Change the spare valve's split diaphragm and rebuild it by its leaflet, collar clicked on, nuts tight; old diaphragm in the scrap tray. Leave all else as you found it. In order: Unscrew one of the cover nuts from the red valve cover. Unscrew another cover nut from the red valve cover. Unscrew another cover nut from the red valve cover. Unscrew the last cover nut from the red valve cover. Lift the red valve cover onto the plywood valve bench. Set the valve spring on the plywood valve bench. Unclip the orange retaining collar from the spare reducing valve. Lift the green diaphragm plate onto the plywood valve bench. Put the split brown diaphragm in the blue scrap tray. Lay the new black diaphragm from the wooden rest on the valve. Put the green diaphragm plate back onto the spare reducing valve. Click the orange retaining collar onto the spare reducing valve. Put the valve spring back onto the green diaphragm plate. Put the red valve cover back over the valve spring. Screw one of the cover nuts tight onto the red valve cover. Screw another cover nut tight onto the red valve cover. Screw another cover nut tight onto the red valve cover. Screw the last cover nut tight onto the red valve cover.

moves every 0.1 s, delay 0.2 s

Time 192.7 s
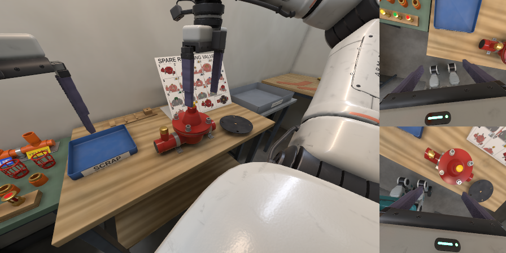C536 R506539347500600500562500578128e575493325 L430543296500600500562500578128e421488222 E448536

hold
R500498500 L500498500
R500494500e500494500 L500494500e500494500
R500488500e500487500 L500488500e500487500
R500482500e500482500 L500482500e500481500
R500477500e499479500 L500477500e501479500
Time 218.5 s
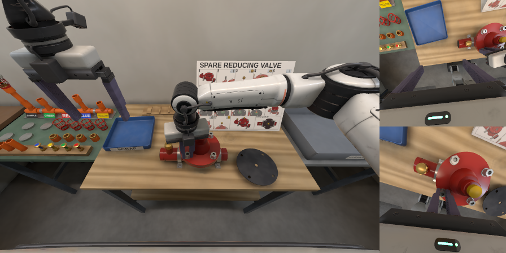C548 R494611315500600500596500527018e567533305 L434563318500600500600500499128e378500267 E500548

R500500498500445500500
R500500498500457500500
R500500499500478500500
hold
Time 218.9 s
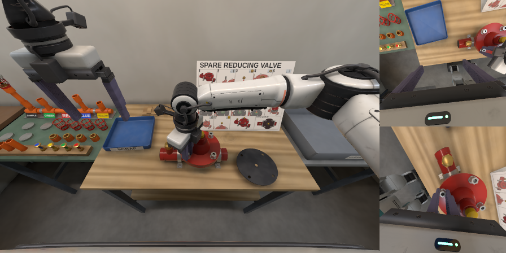C548 R494611315500600500547500588018e567533305 L434563318500600500600500499128e378500267 E500548

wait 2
R500500499500501500510
R500500499500500500509
R500500499500500500500
hold
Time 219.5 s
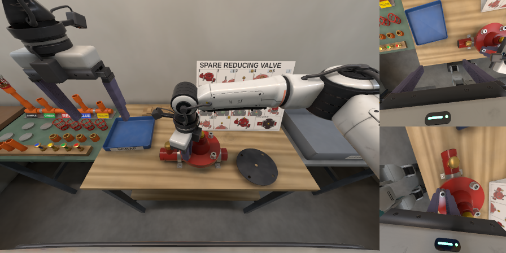C548 R494611315500600500537500593018e567534305 L434563318500600500600500499128e378500267 E500548

hold
hold
R501500500500513500500
R501500500500536500500
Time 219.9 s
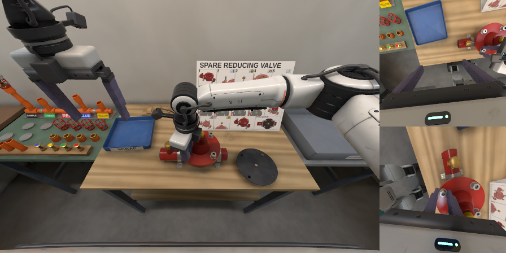C548 R494611315500600500537500593027e567534305 L434563318500600500600500499128e378500267 E500548

R500500500500553500500e499496500
R500500500500558500500
R500499500500558500500
R500500500500558500500
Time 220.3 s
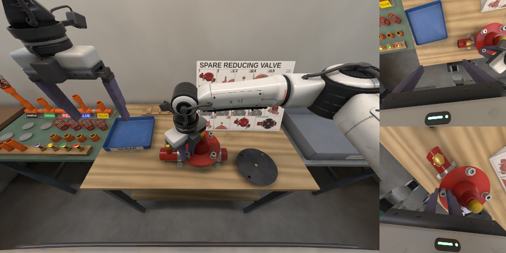C548 R494611315500600500575500567027e567533305 L434563318500600500600500499128e378500267 E500548

R500500501500558500500
R499500500500558500500
R499500500500558500500
R500500500500558500500
